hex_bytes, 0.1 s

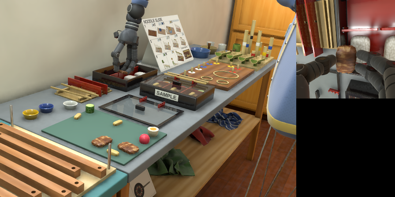R -86 425 1501, -18 95 -27, 59 32 74, 39, tips 0 -30 176, 15 31 178, -15 31 178. Camera 520, 3 35 94, 100 -8 0

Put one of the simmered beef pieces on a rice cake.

81884E7F78107FF7C3D77800800800800800800800800800
